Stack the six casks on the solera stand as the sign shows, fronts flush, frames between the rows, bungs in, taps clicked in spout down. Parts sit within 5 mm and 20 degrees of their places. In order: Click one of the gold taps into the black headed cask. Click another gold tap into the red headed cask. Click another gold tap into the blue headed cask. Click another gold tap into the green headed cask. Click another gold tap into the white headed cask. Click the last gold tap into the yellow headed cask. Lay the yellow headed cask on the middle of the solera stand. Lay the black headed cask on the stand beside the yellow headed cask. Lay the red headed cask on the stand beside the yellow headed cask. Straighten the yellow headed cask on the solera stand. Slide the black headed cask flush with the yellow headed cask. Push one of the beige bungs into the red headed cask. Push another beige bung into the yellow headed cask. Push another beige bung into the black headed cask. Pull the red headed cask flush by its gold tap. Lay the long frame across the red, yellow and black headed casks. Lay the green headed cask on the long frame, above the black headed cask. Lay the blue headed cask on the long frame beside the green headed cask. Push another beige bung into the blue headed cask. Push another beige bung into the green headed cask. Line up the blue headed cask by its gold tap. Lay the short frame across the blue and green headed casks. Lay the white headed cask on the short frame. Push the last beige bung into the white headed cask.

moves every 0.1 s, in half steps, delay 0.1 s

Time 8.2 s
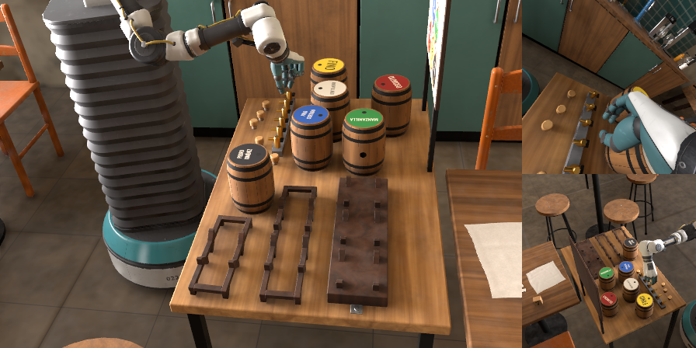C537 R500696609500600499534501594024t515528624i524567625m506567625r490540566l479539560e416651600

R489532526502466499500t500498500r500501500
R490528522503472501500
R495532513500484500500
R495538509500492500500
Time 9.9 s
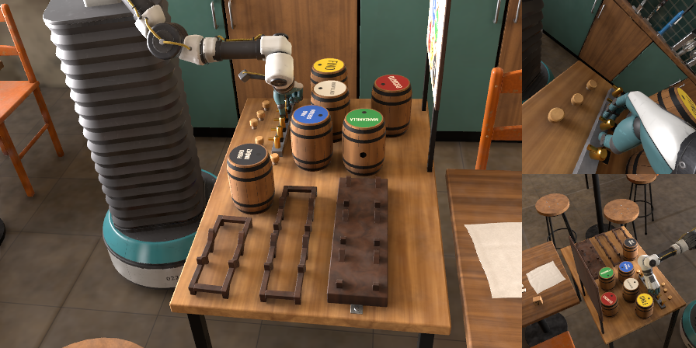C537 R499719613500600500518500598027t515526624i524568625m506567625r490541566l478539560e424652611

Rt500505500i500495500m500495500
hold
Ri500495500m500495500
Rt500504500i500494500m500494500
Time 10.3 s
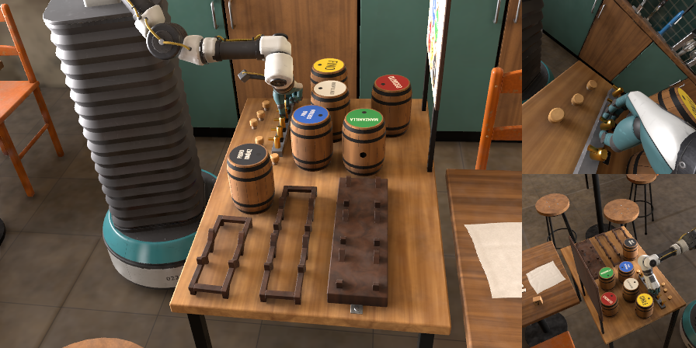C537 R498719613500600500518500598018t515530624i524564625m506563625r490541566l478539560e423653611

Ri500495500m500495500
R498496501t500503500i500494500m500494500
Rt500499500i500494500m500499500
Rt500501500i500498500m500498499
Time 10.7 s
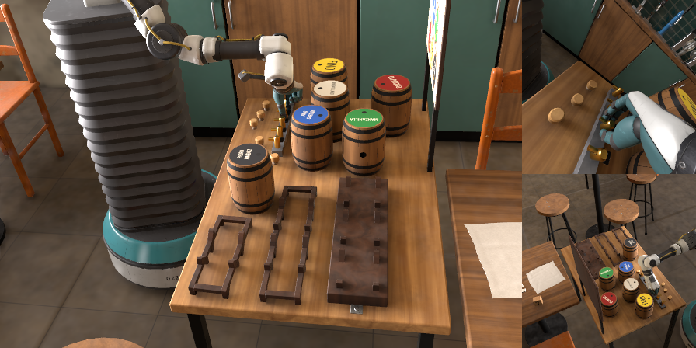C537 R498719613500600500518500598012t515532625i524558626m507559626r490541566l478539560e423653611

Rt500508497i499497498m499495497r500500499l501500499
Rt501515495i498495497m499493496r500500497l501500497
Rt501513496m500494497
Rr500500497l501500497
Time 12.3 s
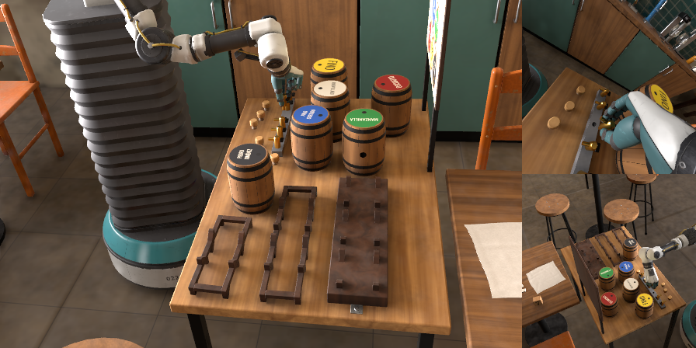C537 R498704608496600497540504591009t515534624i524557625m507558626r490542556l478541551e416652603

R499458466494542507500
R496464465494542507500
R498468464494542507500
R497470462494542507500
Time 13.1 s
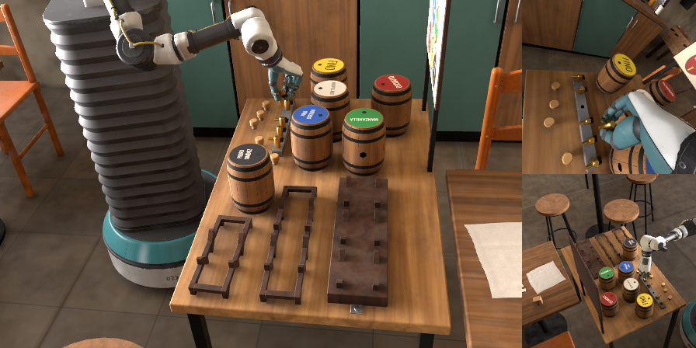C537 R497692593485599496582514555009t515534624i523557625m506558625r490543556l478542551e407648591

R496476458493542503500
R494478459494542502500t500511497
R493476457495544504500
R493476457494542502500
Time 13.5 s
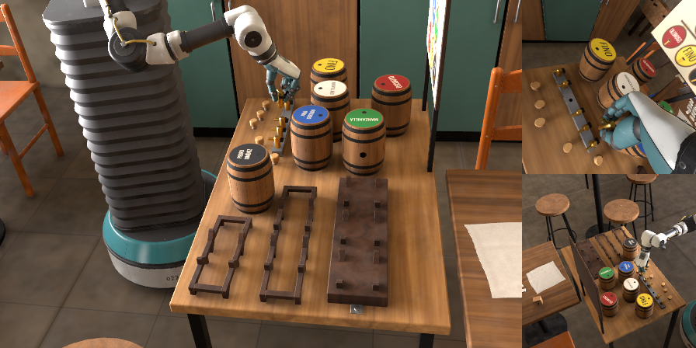C537 R497689586483598497593517533009t515533624i523557625m506558625r490543556l478542551e405646587

R493478457494542502500
R493478457494542502500
R493478457494542502500
R493480457494542500500
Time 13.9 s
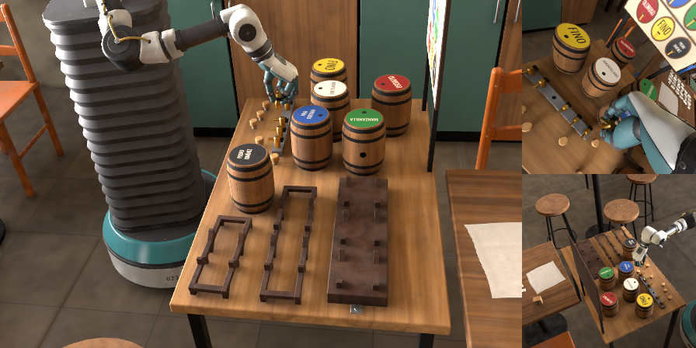C537 R496685577480598499598520504009t515533624i523557625m506558625r490543556l478542551e402643583

R493482457494542500500
R492482456496544500500
R490482456496542500500
R490482456496542500500
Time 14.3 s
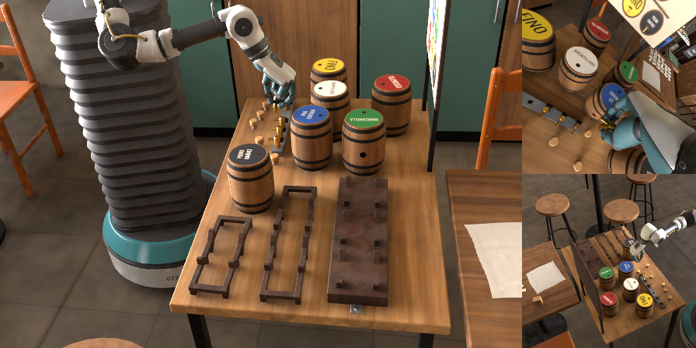C537 R494682567481598502594519472009t515533624i523557625m506558625r490543556l478542551e401640580

R491484458494542500500
R490484456493542499500
R490484456495542498500
R490482456495542498500
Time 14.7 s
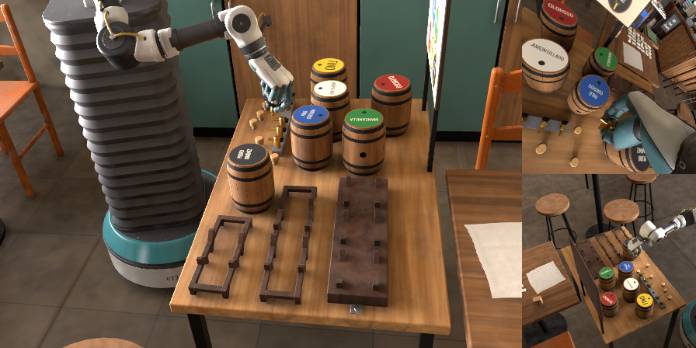C537 R493680560482598503585517450009t515533624i523557625m506558625r490543556l478542551e401639579

R489482457495544498500
R489484457495542498500
R487484458494542496500
R487484458494542496500
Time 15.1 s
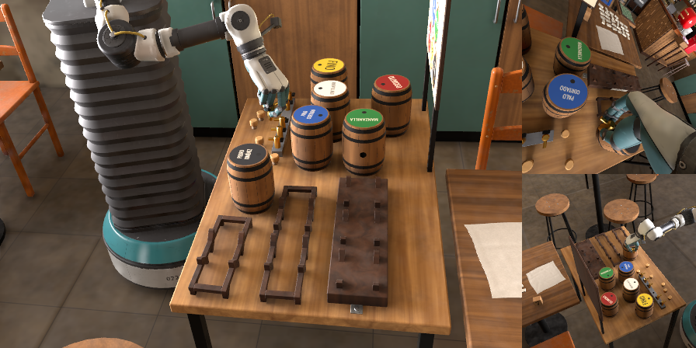C537 R491677551485599506567514427009t515533624i523557625m506558625r490543556l478542551e402638579

R485484459492542497500
R485484459494542496500
R486486460494542496500
R485484459494542496500
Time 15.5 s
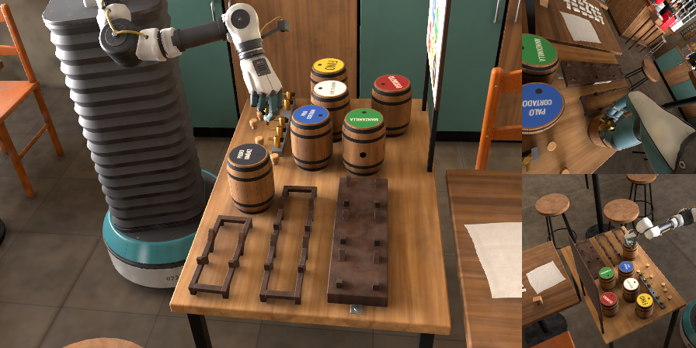C537 R489675541490599505541509409009t515533624i523557625m506558625r490543556l478542551e404637579

R486486460494542496500
R483484459494542496500
R482488462493542494500
R482490462493542494500
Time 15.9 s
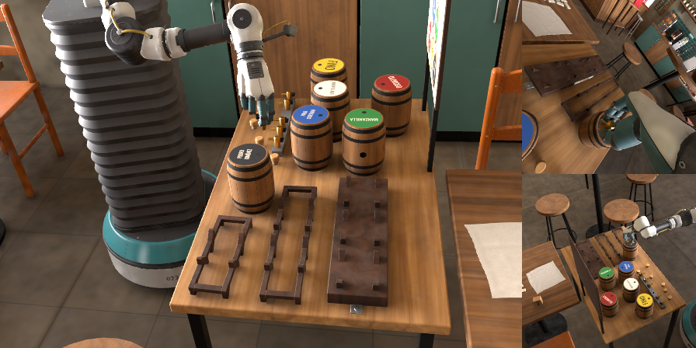C537 R486673533494600504515505401009t515533624i523557625m506558625r490543556l478542551e408637580

R483488464493542494500
R481484465493542494500
R483488470494536496500
R486498476494528496500
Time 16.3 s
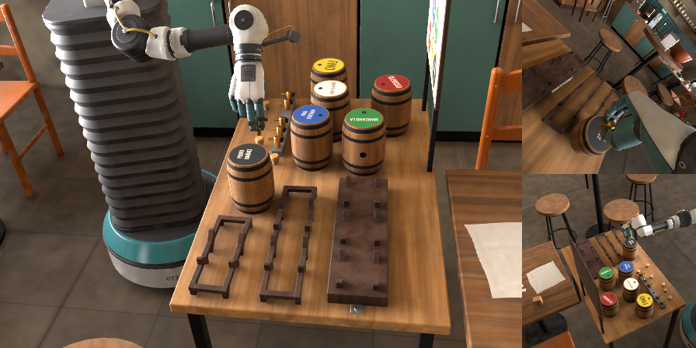C537 R483671526499600501487501401009t515533624i523557625m506558625r490543556l478542551e412636581

R490520487497518497500
R494536496t499512496m500495498
R496532502
hold
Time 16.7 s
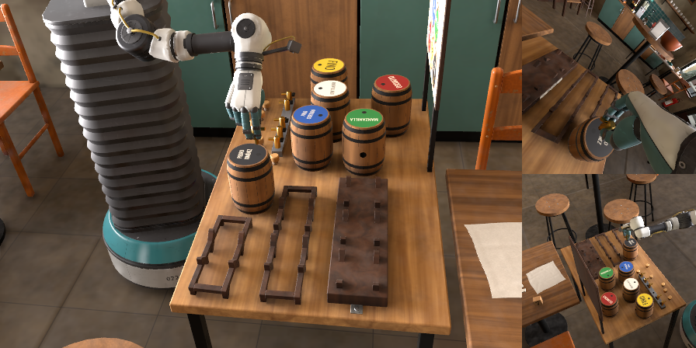C537 R482677524500600500479500402009t514534624i523557625m506559626r490543556l478542551e414638584

hold
hold
hold
R499496503
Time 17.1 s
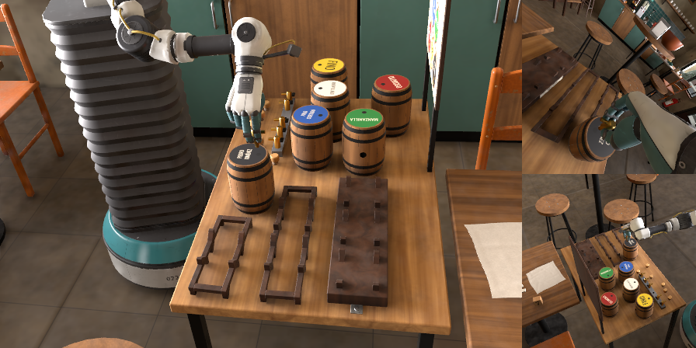C537 R482677524500600500480500402009t514534624i523557625m507559626r490543556l478542551e413638584

R501502502501500502500t501511497i500496499m499493497
R504516505504500505500
R504522505504498505500
R502518506
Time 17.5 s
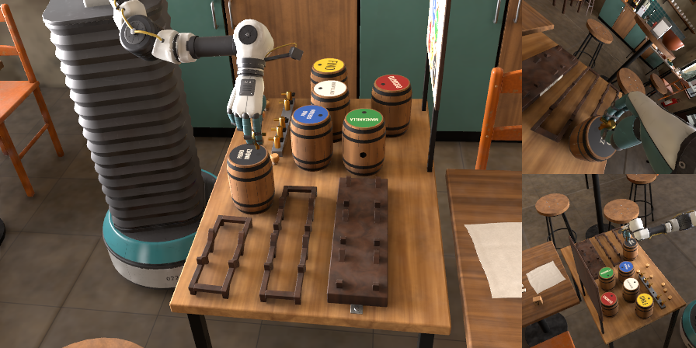C537 R483680524498600502480501402009t514534624i524557625m506559626r490543556l478542551e416638586

R498508501
R496504500t502511496i499495498m500492497
R494504500
R494506500t502512496
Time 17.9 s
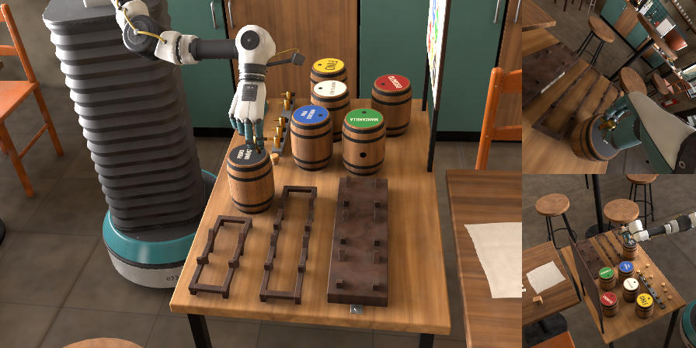C537 R483682524498600502480501402009t514534624i524557625m506559626r490543556l478542551e417639586

R494504502i498495498
R496504502
R499502503
hold
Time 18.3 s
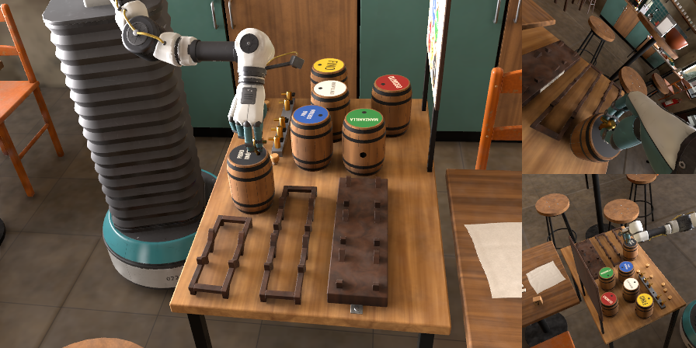C537 R482684523498600502480501402009t515534624i524557625m506559626r490543556l478542551e416639586

Rt501510497m500493497
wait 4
R497496503
hold
hold
R497494503
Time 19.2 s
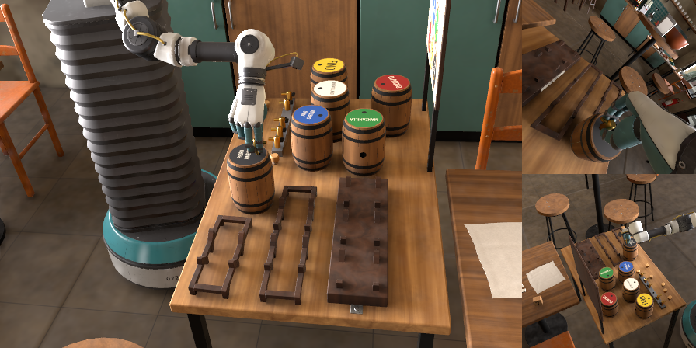C537 R482684524498600502480501402009t515534624i524557625m506559626r490543556l478542551e416639587

hold
hold
R497504503
R499510503t501508498i499496499m500495498
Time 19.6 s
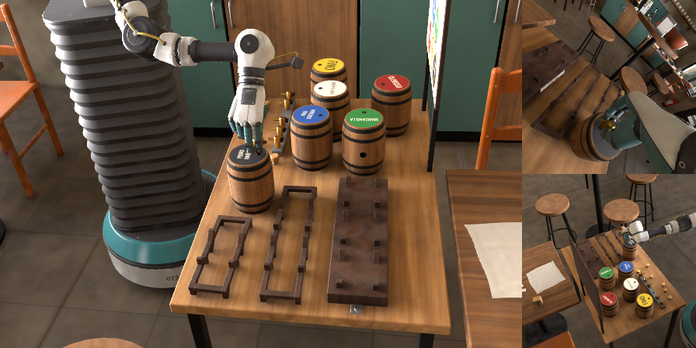C537 R482684524498600502480501402009t515534624i524557625m506559626r490543556l478542551e416639587

Rt500503499i500499499m500498499
R499500503t500499500i500501500m500501500
Rt500497500i500503500m500503500
Rt500495500i500505500m500505500
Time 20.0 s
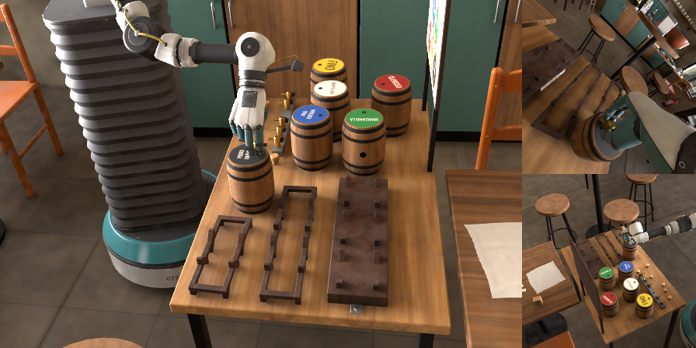C537 R483686524498600502480501402012t515532624i524559625m506560626r490543556l478542551e416640587

hold
Rt500499500i500504500m500505500r500499502l500499501
Rt500500501i500503500m500502499r500498504l500499504
R496494502t500495500i500507500m500506499r500497505l500499503
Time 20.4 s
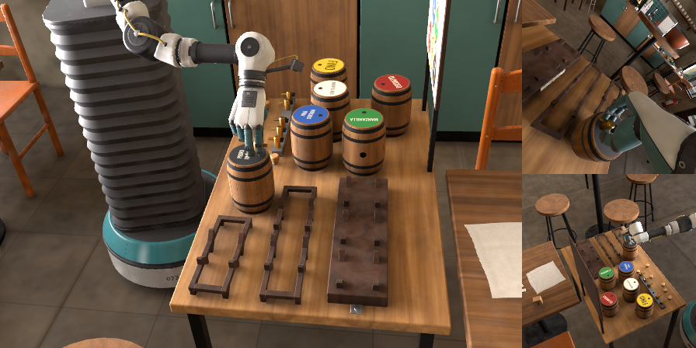C537 R482686524498600502480501402021t515529624i524564625m506565626r490543557l478541551e416640587

R496482502t500494500i500507500m500506499r500499506l501499505
R498466501t500494500m500505500l500500503
R498452501r500500504l500500503
R497446497l500500502
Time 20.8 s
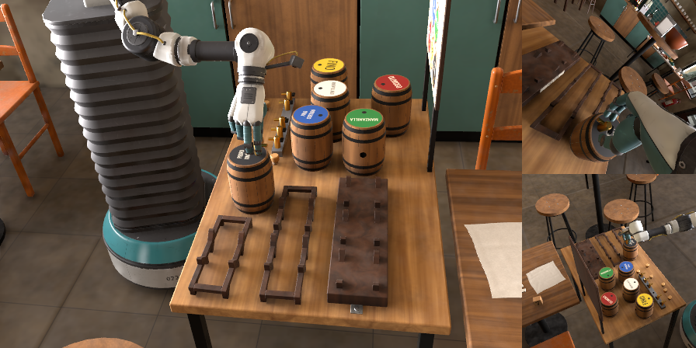C537 R482682524498600502480501402033t515523624i524571625m506571625r490541563l478540556e416639586

R493458483r500500502
R491478473r500500501
R490498472r500500501l501500501
R492508482
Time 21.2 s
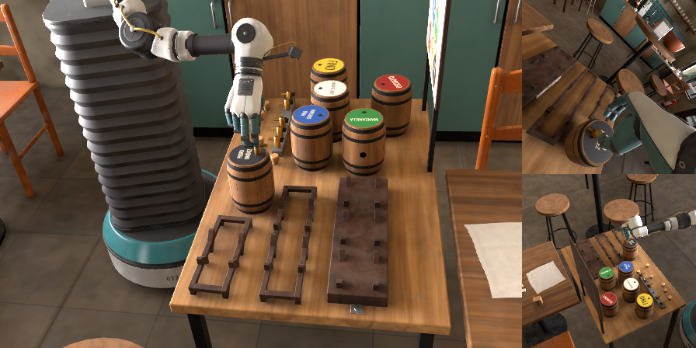C537 R481677519498600502480501402034t515522625i524571625m506571625r490541566l478540558e416635583

R495512493
R497512499l500499501
R499516503
R497524503
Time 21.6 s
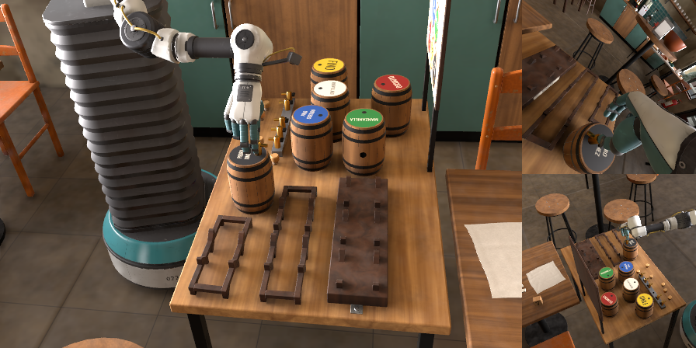C537 R481678518498600502481501402035t514522625i524571625m506571625r490540566l479539559e416635584

R497532503t501501500
R496538502
R497538503t502502500
hold
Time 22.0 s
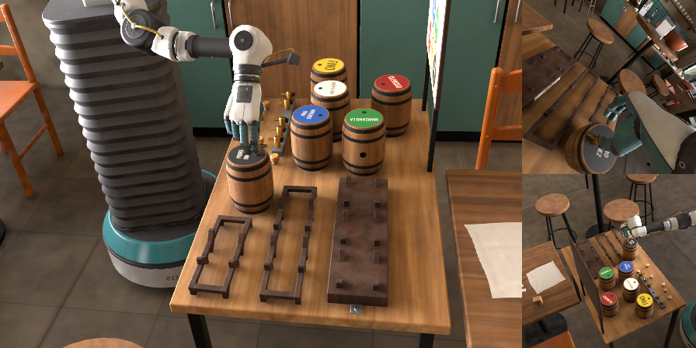C537 R481679517499600502481502402035t513521624i524571625m506571625r490540566l478539560e418635584

R498538505t503503500
Rt503503501
Rt504503501
hold
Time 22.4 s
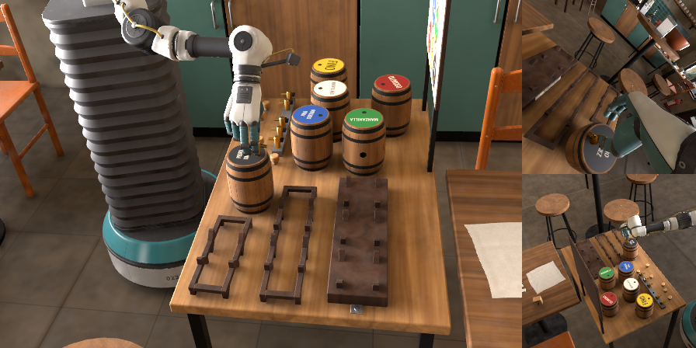C537 R481679517500600503481503402036t513521624i524571625m506571625r490540566l478539560e418635584

Rt505504501
hold
Rt506505501
hold
Rt506505501
Rt507506501
R498524505
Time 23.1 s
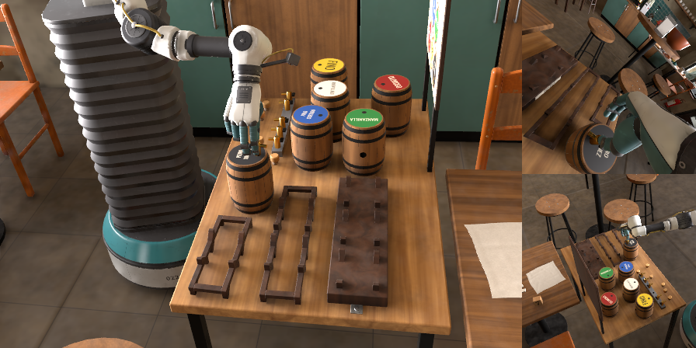C537 R481679517500600503481503402035t513521624i524571625m506571625r490540566l478539560e418635584

R498500505t507506501
R500478506t502504500i500499500m500499500
R502460510t500509498i500496500m500495499r500500499l500500499
R508454534494498502500t498514496i499492499m500491498r500500497l501500497
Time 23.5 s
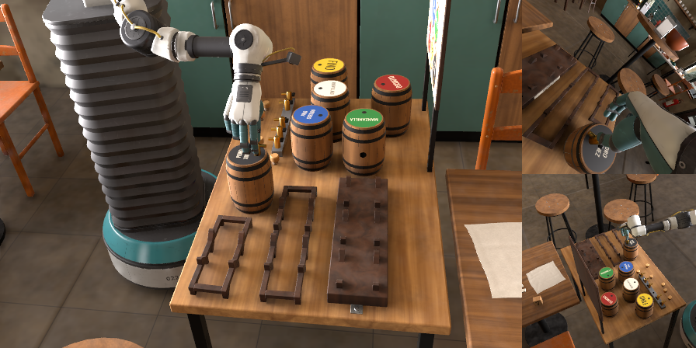C537 R482676518498600503481503402028t517527625i524570625m506570625r490540566l478539559e416635583

R513468566494492502500t500516495i499491498m500491497
R518490594495486504500t499495501i500501500m500501501r500500501l500500501
R521510608497482503500l500500502
R523530612499482503500
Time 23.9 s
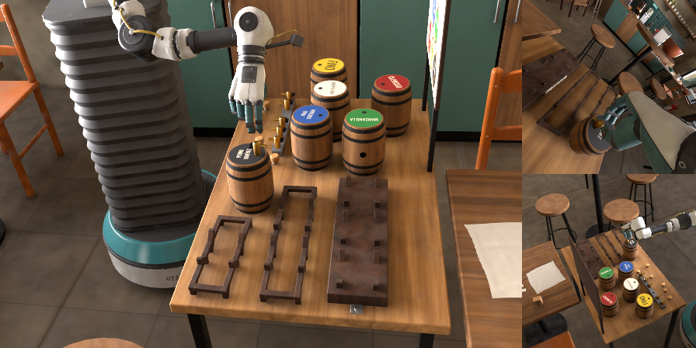C537 R485674533496600499488499401020t515531624i523566625m506566625r490540565l479539559e414640586

R520546611500482500500
R517558608500482500500t500498500
R513564605501480497500
R511568604501480497500
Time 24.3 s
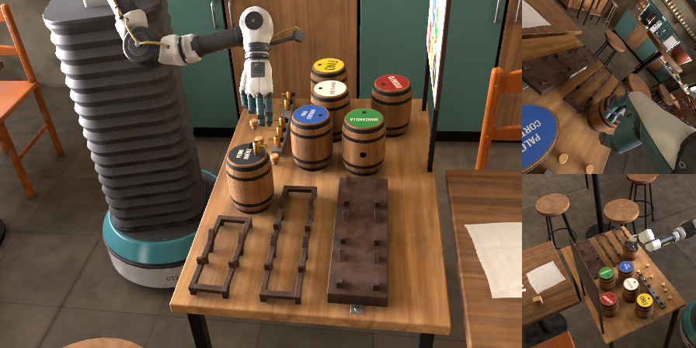C537 R488684553496600499501499400027t515526624i524568625m506567625r490540566l479539559e412651597

R512570601500480496500
R512570597503482497500
R515564589503484497500
R513558568503486497500
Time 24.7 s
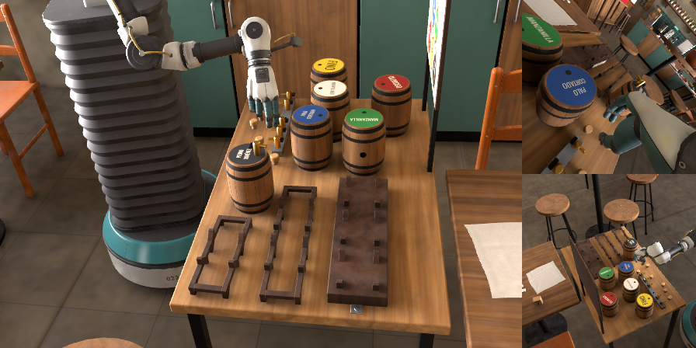C537 R490696570498600499512499401027t515526624i524568625m506567625r490540566l479539559e409658607

R509554537
R502542514
R499522503
hold
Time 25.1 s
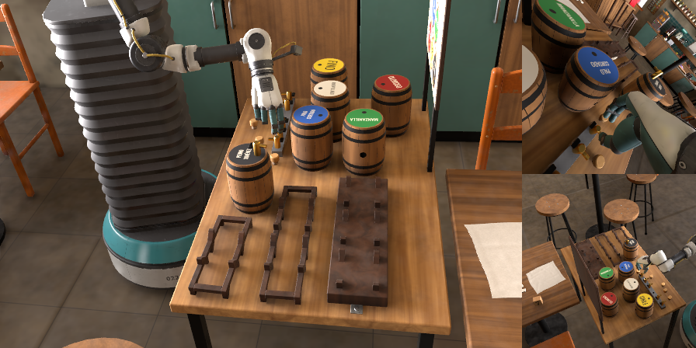C537 R492706577499600500516500401027t515526624i524568625m506567625r490540566l479539559e408662615

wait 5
R500496500
hold
hold
hold
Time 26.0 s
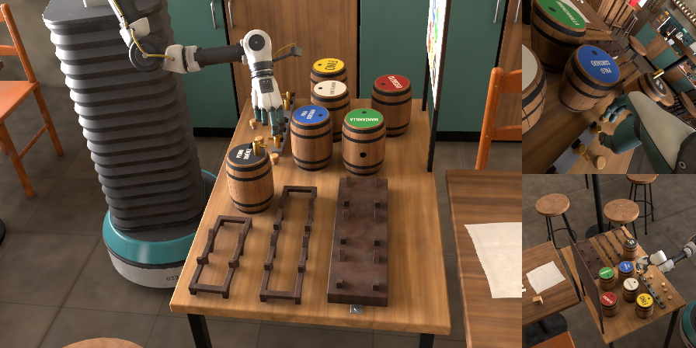C537 R492707576500600500516500401027t515526624i524568625m506567625r490540566l479539559e408662615

R499514503
R500530504499498498500
R500550504
R499556503
R499546503
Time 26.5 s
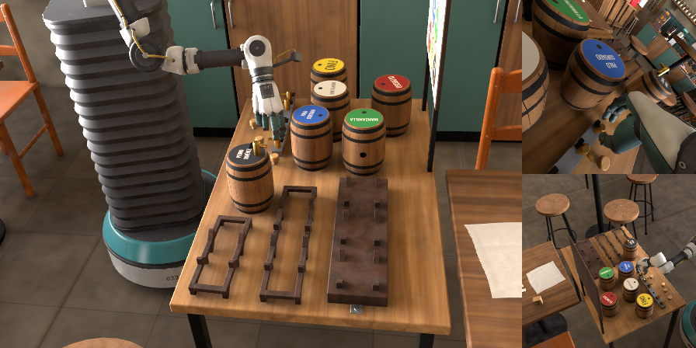C537 R492712577500600500517500401027t515526624i524568625m506567625r490540566l479539559e408663617

R501528502
hold
R498500501
hold
